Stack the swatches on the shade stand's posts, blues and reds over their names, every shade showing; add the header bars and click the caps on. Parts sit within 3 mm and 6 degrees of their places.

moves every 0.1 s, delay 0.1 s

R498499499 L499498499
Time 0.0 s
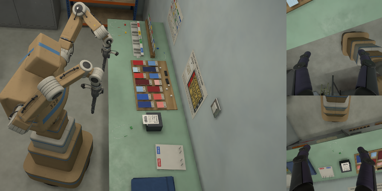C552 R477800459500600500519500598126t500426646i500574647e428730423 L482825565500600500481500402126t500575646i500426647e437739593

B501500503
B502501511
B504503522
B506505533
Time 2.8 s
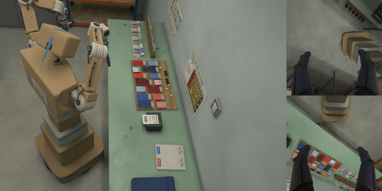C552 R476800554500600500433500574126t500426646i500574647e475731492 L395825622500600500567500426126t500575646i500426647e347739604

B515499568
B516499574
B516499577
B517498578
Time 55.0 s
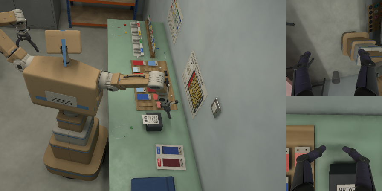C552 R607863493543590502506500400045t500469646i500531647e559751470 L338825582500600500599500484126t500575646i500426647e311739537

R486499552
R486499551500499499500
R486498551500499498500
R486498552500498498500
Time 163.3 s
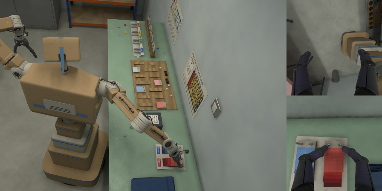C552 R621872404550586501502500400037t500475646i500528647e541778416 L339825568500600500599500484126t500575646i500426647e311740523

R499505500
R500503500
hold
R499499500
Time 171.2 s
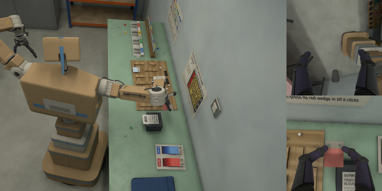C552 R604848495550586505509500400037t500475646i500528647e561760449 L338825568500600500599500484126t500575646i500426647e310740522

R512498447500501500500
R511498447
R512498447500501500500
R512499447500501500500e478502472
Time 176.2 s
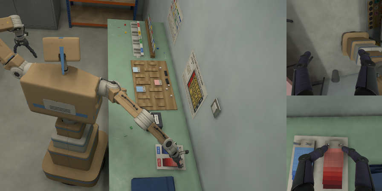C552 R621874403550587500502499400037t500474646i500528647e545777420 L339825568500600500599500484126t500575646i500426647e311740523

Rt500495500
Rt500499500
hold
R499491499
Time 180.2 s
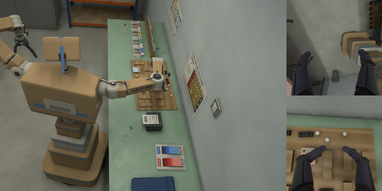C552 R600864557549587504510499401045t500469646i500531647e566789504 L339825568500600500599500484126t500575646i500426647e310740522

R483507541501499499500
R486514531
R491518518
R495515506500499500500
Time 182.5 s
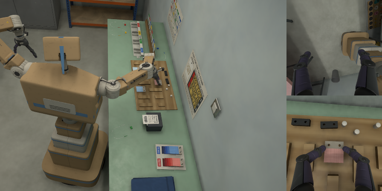C552 R593875577550587505512499401045t500469646i500531647e552793525 L338825568500600500599500484126t500575646i500426647e310740522

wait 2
Rt500510500i500495500
hold
Rt500505500i500495500
Ri500498500
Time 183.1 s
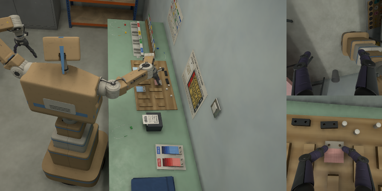C552 R593875578550587506512500401037t500475646i500529647e552793525 L338825568500600500599500484126t500575646i500426647e310740522

R500499498t500510497i500483495
Rt500521492i500469488
Rt500528488i500459481
hold
R500494498
R501486498i500460481
R503479493
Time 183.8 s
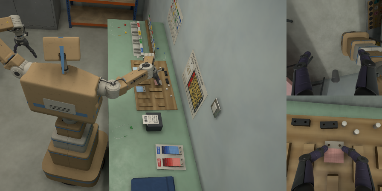C552 R593874577550587505512499401037t500475646i500528647e552792525 L338825568500600500599500484126t500575646i500426647e310740522

R507475483
R512477471
R515483459500501500500
R518490451e527490458 Le502500503
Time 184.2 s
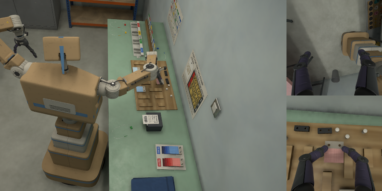C552 R596865571550586506512500401037t500475646i500528647e559787517 L338825568500600500599500484126t500575646i500426647e310740522

R518496448500501500500e524493456
R517499449500502501500 Le504497501
R517499448
R516499449
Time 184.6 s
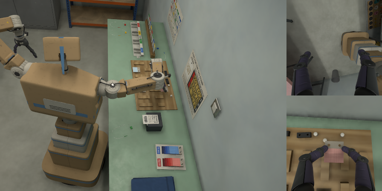C552 R603863549550586505510500401037t500475646i500528647e569784496 L338825568500600500599500484126t500575646i500426647e311740522

R516499447
R515499448499501500500
R515498447
R514498448500501500500
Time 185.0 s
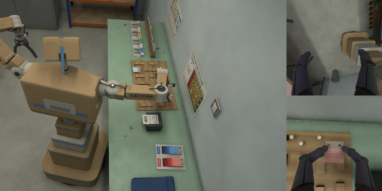C552 R609863526550587505509500400037t500475646i500528647e572788473 L339825568500600500599500484126t500575646i500426647e311740522

R513499447500502500500
R513499448e490500454
R512499448e487490456
R511498447500501499500e485488456
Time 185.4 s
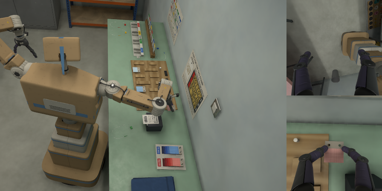C552 R614863504549587504508500400037t500475646i500528647e568791451 L339825568500600500599500484126t500575646i500426647e311739522

R510497447
R509497446500501500500
R509498447
R508499446500501500500e475502466
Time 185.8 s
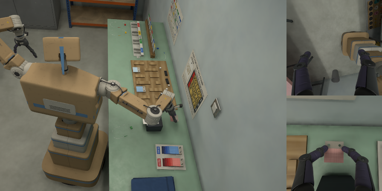C552 R618863481550587503507500400037t500475646i500528647e559787433 L339825568500600500599500484126t500575646i500426647e311740522

R507499447e473502469
R506499446e475499473
R505498445500501500500e475499476
R505499446e479495481
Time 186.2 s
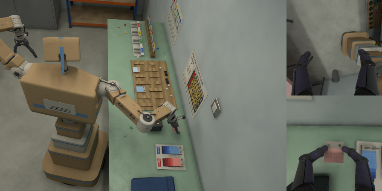C552 R620863458550587503506500400037t500475646i500528647e547787420 L339825568500600500599500484126t500575646i500426647e311740522

R504499447500501499500e483481487
R504498446500501499500e487474492
R503498446e491476496
R503499447500501500500e494480499
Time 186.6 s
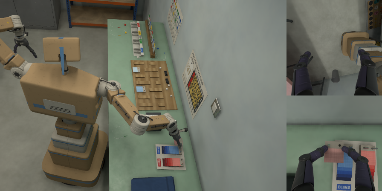C552 R621863434550587502504500400037t500475646i500528647e539781415 L339825568500600500599500484126t500575646i500426647e311740522

R503499448e498484502
R502500453500501499500e503489504
R501503461500501499500e505496504
R501505472e505502503
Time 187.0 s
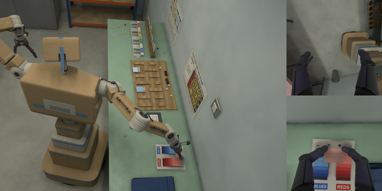C552 R622864412550587501503500400037t500475646i500528647e539773415 L339825568500600500599500484126t500575646i500426647e311740522

R500507484e504505502
R499506492
R499502497
hold
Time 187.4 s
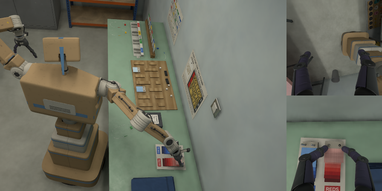C552 R621867403550587501503500400037t500475646i500528647e540775416 L339825568500600500599500484126t500575646i500426647e311740522

hold
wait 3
R499498501
hold
hold
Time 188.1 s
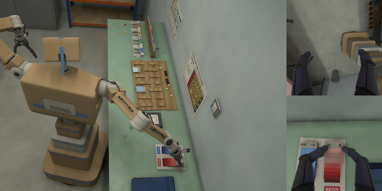C552 R621867403550586501503500400037t500475646i500528647e540775416 L339825568500600500599500484126t500575646i500426647e311740522

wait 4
R499500500
R499501500
R499502500
R499503500
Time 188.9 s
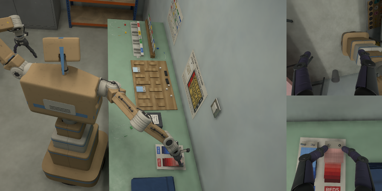C552 R621867403550586501503500400037t500475646i500528647e540775416 L339825568500600500599500484126t500575646i500426647e311740522

R500504500
R500504500
R499504501
R499504500
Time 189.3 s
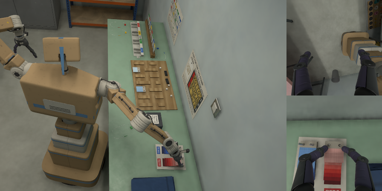C552 R621870403550586501503500400037t500475646i500528647e541777416 L339825568500600500599500484126t500575646i500426647e311740522

R499505500
R499504500
R499504500
R499503500
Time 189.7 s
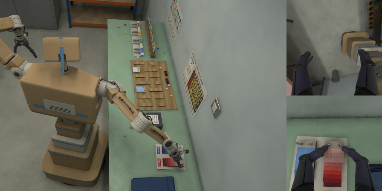C552 R621872404550586501503500400037t500475646i500528647e541779416 L339825568500600500599500484126t500575646i500426647e311740522

R499501500
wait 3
Rt500523491i500466486
Rt500509497i500483495
Rt500497500i500499499
Rt500494500i500502500
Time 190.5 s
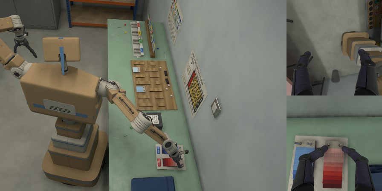C552 R621873404550586501503500400037t500475646i500528647e541780416 L339825568500600500599500484126t500575646i500426647e311740522

Rt500493500i500503500
Rt500495500i500503500
Rt500499500
hold
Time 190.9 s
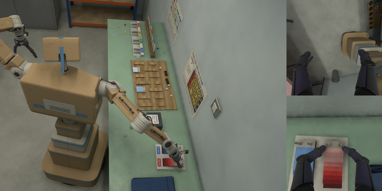C552 R621873404550586501503500400045t500469646i500530647e541780416 L339825568500600500599500484126t500575646i500426647e311740522

R500492500
R500483500
R498472502
R496464506500500501500i500499500e497467506
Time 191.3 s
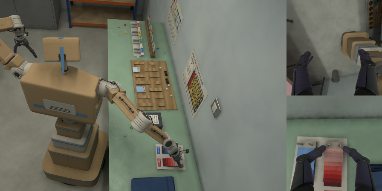C552 R621870404550586501503500400045t500469646i500531647e541777416 L339825568500600500599500484126t500575646i500426647e311740522

R491464518500499501500e498457513
R485467531500499501500e498452519
R480477541500499501500e500456525
R478489547500499502500e505464530
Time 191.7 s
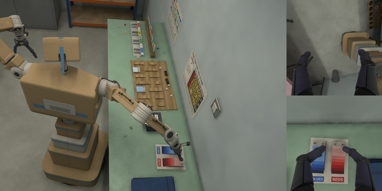C552 R618856411549587501503499400045t500469646i500530647e540759422 L339825568500600500599500484126t500575646i500426647e311739522

R476496550e508469534
R476499549501499501500e507477530
R476500550501498502500e504483523
R476499549
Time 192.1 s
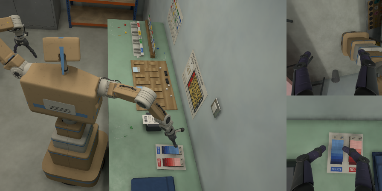C552 R609853433548588501504498400045t500469646i500530647e543745435 L339825568500600500599500484126t500575646i500426647e311740522

R476499549501499502500
R477499548
R476499549500499502500
R476499549500499502500e507497520
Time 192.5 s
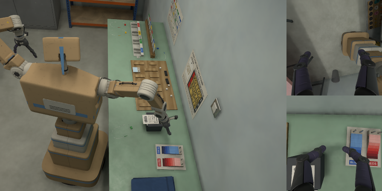C552 R600853455546589502505499400045t500469646i500530647e545740444 L339825568500600500599500484126t500575646i500426647e311740522

R477499548
R476499549501499501500
R476499548500498502500
R477499549
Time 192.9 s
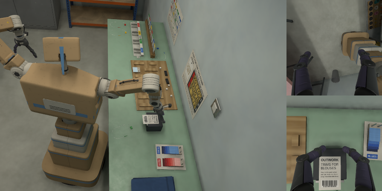C552 R591853477544590502506499400045t500469646i500530647e549739455 L339825568500600500599500484126t500575646i500426647e311740522

R476499550500499502500
R476499550501499502500
R477499549501499502500e508509537
R477499549e507512537
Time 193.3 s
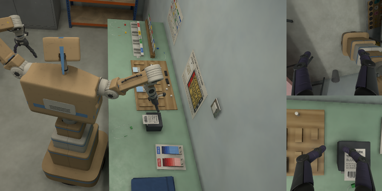C552 R582853499542591502508499400045t500469646i500530647e554739473 L339825568500600500599500484126t500575646i500426647e311740522

R476498550501499501500e504512539
R476498550501499502500e501513539
R476498550501499502500e497512540
R475499550e494514540
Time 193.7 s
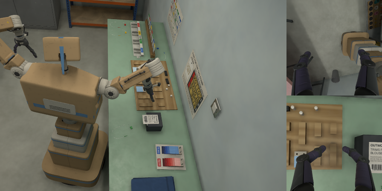C552 R573853521540592503509499400045t500469646i500530647e556744489 L338825568500600500599500484126t500575646i500426647e311740522

R475500550501498501500e494517538
R476503549501498502500e494520536
R478514544e494526537
R482527537501499502500e490530538
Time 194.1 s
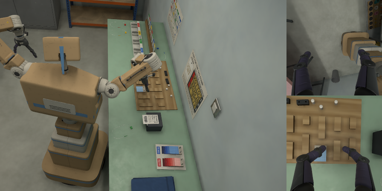C552 R564854543538592503510499401045t500469646i500530647e554751506 L338825568500600500599500484126t500575646i500426647e311740522

R488532525501498502500
R494531513
R498524505
R500516501
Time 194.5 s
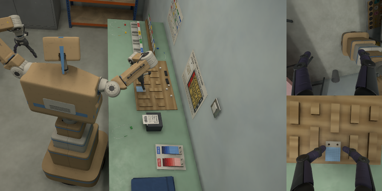C552 R559867555536593503512499401045t500469646i500530647e551763520 L338825568500600500599500484126t500575646i500426647e311740522

R500508499
hold
hold
hold
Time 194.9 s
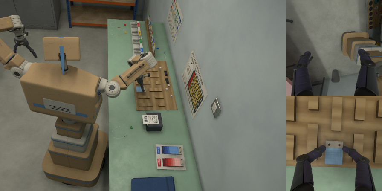C552 R559872556536593504512500401045t500469646i500530647e550766522 L338825568500600500599500484126t500575646i500426647e311740522

hold
hold
R501499499500500501500
hold
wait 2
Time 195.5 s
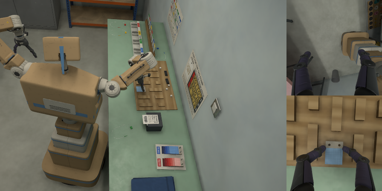C552 R559872556535593504512500401045t500469646i500530647e551765521 L338825568500600500599500484126t500575646i500426647e311740522

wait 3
R499503499
R498506499
R498505499500501500500
R499503499
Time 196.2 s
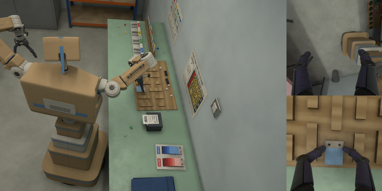C552 R558874556535593504512500401045t500469646i500530647e551767522 L338825568500600500599500484126t500575646i500426647e311740522

R500501499
hold
hold
Rt500505500i500495500
hold
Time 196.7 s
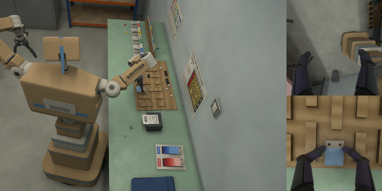C552 R558875556535593504511500401044t500469646i500530647e550767523 L338825568500600500599500484126t500575646i500426647e311740522

Rt500505500i500495500
Rt500505500i500495500
Rt500506499i500491498
Rt500517494i500475491
Rt500526489i500462482
Rt500527489
R500497498t500526489
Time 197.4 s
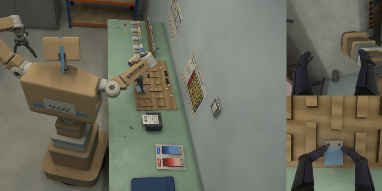C552 R558875556535593504511500401037t500474646i500527647e550767523 L338825568500600500599500484126t500575646i500426647e311740522

R500492498
R500485499
R500479499t500525490i500463483
R500477499
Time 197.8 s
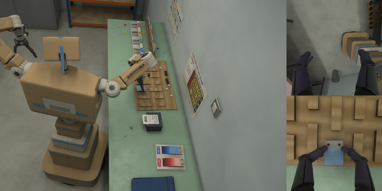C552 R558871556535593504511500401037t500474646i500527647e551765521 L338825568500600500599500484126t500575646i500426647e311740522

R500479499
R500485500
R500492499
hold
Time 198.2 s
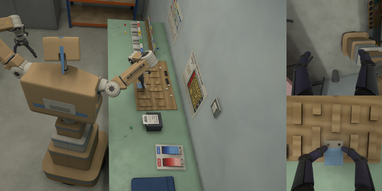C552 R558863556535593504511500401037t500474646i500527647e551760518 L338825568500600500599500484126t500575646i500426647e311740522

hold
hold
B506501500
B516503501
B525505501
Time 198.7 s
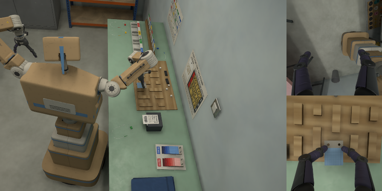C552 R558863557535593504511500401037t500474646i500527647e551760519 L338824569500600500599500484126t500575646i500426647e311740523

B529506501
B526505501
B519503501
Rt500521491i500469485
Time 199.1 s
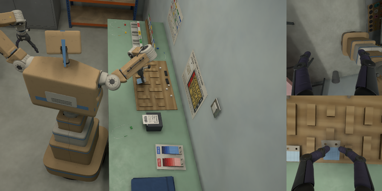C552 R557863570535593504512499401000t500490641i500505639e550760531 L338825582500600499599500484126t500575646i500426647e310740534

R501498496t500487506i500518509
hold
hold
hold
